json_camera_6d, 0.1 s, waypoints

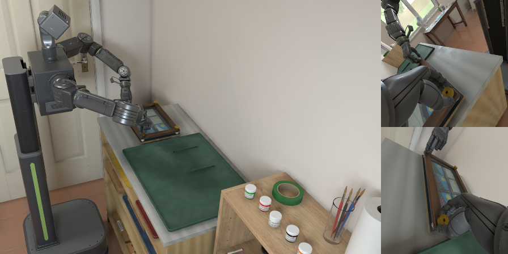R -256 36 2031, -7 86 51, 26 -47 84, 16, tips 10 25 104, 20 52 104, 5 56 104, -8 36 47, -18 35 42. L -389 -118 2263, -6 85 53, -17 -53 83, 17, tips 14 -24 104, 20 -55 105, 4 -53 104, -8 -36 47, -18 -35 43. Base. Camera 2000, 6 -85 -52
{"right": {"position": [-0.256, 0.036, 2.031], "rotation": [-0.962, -0.193, 0.191, 0.262, -0.473, 0.841], "gripper": 0.016, "thumb": [0.010, 0.025, 0.104], "index": [0.020, 0.052, 0.104], "middle": [0.005, 0.056, 0.104], "ring": [-0.008, 0.036, 0.047], "little": [-0.018, 0.035, 0.042]}, "left": {"position": [-0.389, -0.118, 2.263], "rotation": [-0.983, 0.045, -0.178, -0.175, -0.528, 0.831], "gripper": 0.017, "thumb": [0.014, -0.024, 0.104], "index": [0.020, -0.055, 0.105], "middle": [0.004, -0.053, 0.104], "ring": [-0.008, -0.036, 0.047], "little": [-0.018, -0.035, 0.043]}, "base": [0.000, 0.000, 0.000]}

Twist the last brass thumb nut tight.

{"right": {"position": [-0.253, 0.036, 2.031], "rotation": [-0.665, -0.422, 0.616, 0.744, -0.305, 0.595], "gripper": 0.003, "thumb": [0.017, 0.055, 0.090], "index": [0.018, 0.039, 0.100], "middle": [0.005, 0.041, 0.098], "ring": [-0.008, 0.036, 0.047], "little": [-0.018, 0.035, 0.042]}, "left": {"position": [-0.389, -0.117, 2.263], "rotation": [-0.914, -0.254, 0.317, 0.403, -0.463, 0.790], "gripper": 0.002, "thumb": [0.014, -0.042, 0.098], "index": [0.018, -0.045, 0.102], "middle": [0.005, -0.046, 0.101], "ring": [-0.009, -0.036, 0.047], "little": [-0.018, -0.035, 0.043]}, "base": [0.000, 0.000, 0.000]}
